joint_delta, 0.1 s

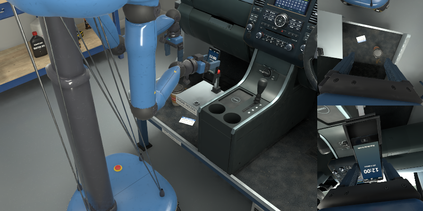R joints -26 -13 105 -63 -29 65, 545 -99 202, 98 0 -20, 0 100 -1, 66. L joints -8 16 90 0 -107 8, 527 151 131, 0 0 -100, 0 100 0, 88. Torso joints 652. Base. Camera -523 -1055 1051, 48 62 -61, 77 -64 -5

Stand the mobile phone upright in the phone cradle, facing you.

R500499490479505523490 B500500500
